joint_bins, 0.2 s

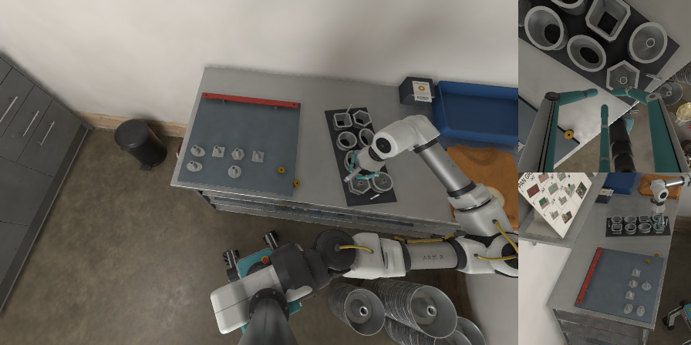R joints 84 117 -68 124 -81 96 23, 254 -484 94, 2 -2 -100, -97 25 -2, 31, tips 0 -22 200, 19 11 199, -19 11 200. Torso joints 274. Base. Camera 112 -32 913, 33 -13 -93, -38 -92 -1

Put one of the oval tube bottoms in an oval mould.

125 98 138 132 126 134 158 46 128 128 128 128 128 128 128 128 128 128 128 128 128
